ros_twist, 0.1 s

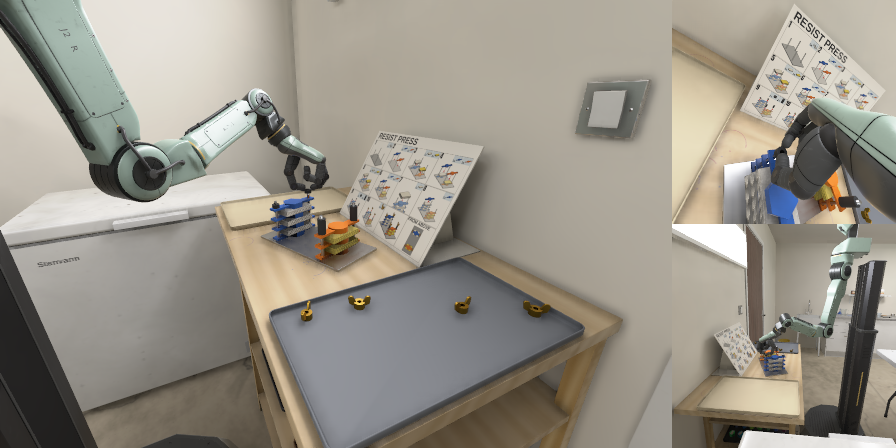R 548 239 122, 0 0 -100, 97 -26 0, 5, tips 22 37 129, 24 69 131, 8 54 78, -13 51 69. Base. Camera 247 -593 373, 39 84 -37, 90 -42 -2

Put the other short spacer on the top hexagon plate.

twist: {linear: {x: -0.001, y: 0.000, z: -0.022}, angular: {x: 0.00, y: 0.00, z: 0.00}}
gripper: {position: 0.000}
thumb: {thumb_x: 0.000, thumb_y: 0.000, thumb_z: 0.000}
index: {index_x: 0.000, index_y: 0.000, index_z: 0.000}
middle: {middle_x: 0.000, middle_y: 0.000, middle_z: 0.000}
ring: {ring_x: 0.000, ring_y: 0.000, ring_z: 0.000}
cmd_vel: {linear: {x: 0.000, y: 0.000}, angular: {z: 0.00}}
